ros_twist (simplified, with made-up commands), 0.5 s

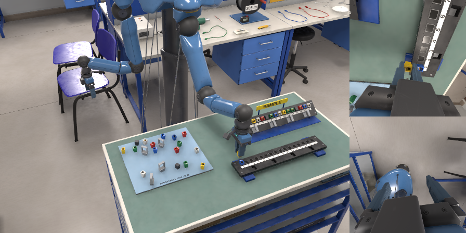R 271 -400 -7, 0 0 -100, -42 -91 0, 94. L 344 664 71, 3 4 -100, 60 80 5, 20. Base. Camera 1399 1024 1148, -65 -44 -62, -55 84 -3

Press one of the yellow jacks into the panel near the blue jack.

right_twist: {linear: {x: 0.000, y: 0.000, z: 0.000}, angular: {x: 0.00, y: 0.00, z: 0.00}}
right_gripper: {position: 0.094}
left_twist: {linear: {x: -0.024, y: 0.102, z: 0.001}, angular: {x: -0.08, y: 0.05, z: 0.05}}
left_gripper: {position: 0.000}
cmd_vel: {linear: {x: 0.000, y: 0.000}, angular: {z: 0.000}}
